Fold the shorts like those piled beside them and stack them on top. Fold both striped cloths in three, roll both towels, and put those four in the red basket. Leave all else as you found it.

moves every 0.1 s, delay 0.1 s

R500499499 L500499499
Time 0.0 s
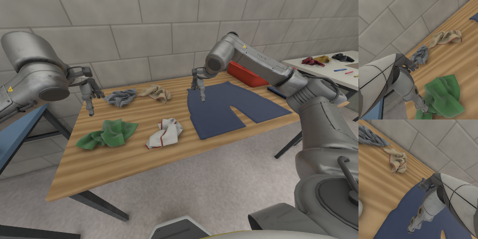C544 R523586388500600500475500597104t509490633i525612635m507613635r489613631e608557332 L415575350500600500525500403104t509510633i525388635m507387635r489387631e360566275 E486543

R500497499 L500497499
R500492499e498494501 L500493499e501494501
R500485499e499487501 L500486499e501487501
R500479499e498481501 L500479498e501481501
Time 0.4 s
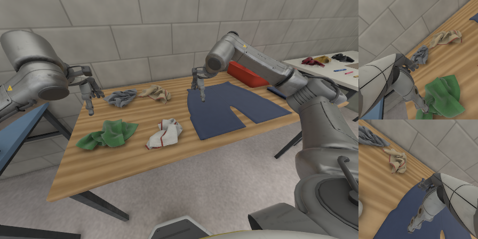C544 R523586388500600500475500597104t509490633i525612635m507613635r489613631e608558332 L415575351500600500525500403104t509510633i525388635m507387635r489387631e360566275 E486543

R500474498e498478501 L500474498e501478501
R500469499e498475502 L500469499e501474502
R500472499e498476501 L500472499e501475502
R500475499e498477501 L500474499e501476501
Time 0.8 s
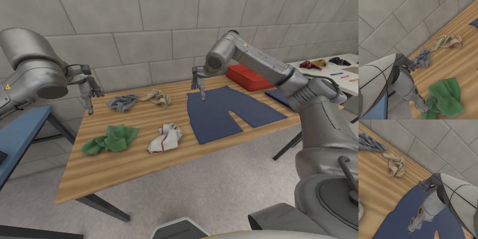C544 R523585388500600500475500597104t509490633i525612635m507613635r489613631e608558332 L415573350500600500525500403104t509510633i525388635m507387635r489387631e360566276 E486543

R500477499e498478501 L500477499e501478501
R500475499e498477501 L500476499e501477501
R500475499e498477501 L500475498e501477501
R500475499e498477501 L500475498e501477501
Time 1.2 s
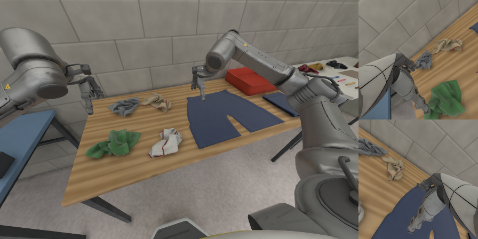C544 R523585388500600500475500597104t509490633i525612635m507613635r489613631e608557332 L415573350500600500525500403104t509510633i525388635m507387635r489387631e360566276 E486543

R500475499e498477501 L500475499e501477501
R500476498e499478501 L500476499e501477501
R500477498e499478501 L500477499e501478501
R500480499e499480501 L500480499e500480500
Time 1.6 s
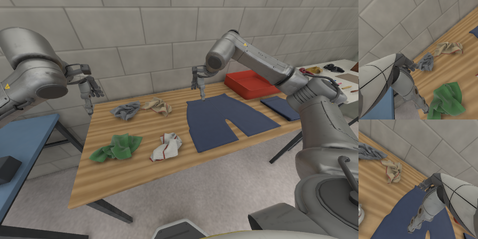C544 R523585388500600500475500597104t509490633i525612635m507613635r489613631e608557332 L415573350500600500525500403104t509510633i525388635m507387635r489387631e360566275 E486543

R500484499e499484501 L500485499e500484499
R500491499e498493501 L500491499
Re499499501
hold
